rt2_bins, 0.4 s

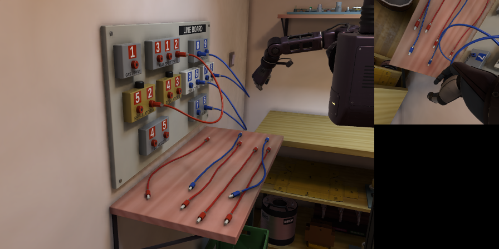R 304 -598 249, -6 -80 -59, 58 45 -67, 13, tips 12 22 104, 13 57 106, 5 37 62, -8 33 55, -18 32 50. Base. Camera 298 962 547, 21 -93 -30, -98 -22 0

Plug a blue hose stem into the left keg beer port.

0 107 141 63 153 96 57 214 128 128 128 128 128 128 128 128 128 128 128 128 128 128 128 128 128 128
